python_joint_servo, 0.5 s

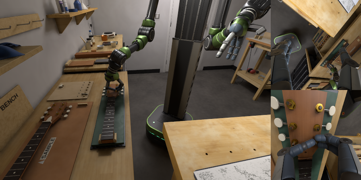R joints -3 19 66 -23 -62 -132, 607 -217 50, -11 10 -99, -77 62 15, 1, tips 0 -10 129, 12 6 129, -12 11 131. L joints 32 -4 141 40 -92 148, 441 323 349, 27 -9 -96, 91 -31 29, 126, tips 0 75 145, 12 -74 147, -12 -74 147. Torso joints 831. Base. Camera 1137 335 557, -67 -49 -56, -58 81 -2
right.servo_j([-0.052, 0.335, 1.144, -0.399, -1.079, -2.297])
right.gripper.move(0.001)
right.move_thumb(0.000, -0.010, 0.129)
right.move_index(0.012, 0.006, 0.129)
right.move_middle(-0.012, 0.011, 0.131)
left.servo_j([0.558, -0.064, 2.460, 0.706, -1.612, 2.591])
left.gripper.move(0.126)
left.move_thumb(0.000, 0.075, 0.145)
left.move_index(0.012, -0.074, 0.147)
left.move_middle(-0.012, -0.074, 0.147)
torso.move(0.831)
base.move(0.000, 0.000, 0.000)

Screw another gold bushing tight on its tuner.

right.servo_j([-0.086, 0.495, 0.894, -0.491, -1.643, -1.083])
right.move_thumb(0.000, -0.004, 0.126)
right.move_index(0.012, 0.004, 0.128)
right.move_middle(-0.012, 0.004, 0.127)
left.servo_j([0.557, -0.063, 2.459, 0.705, -1.612, 2.591])
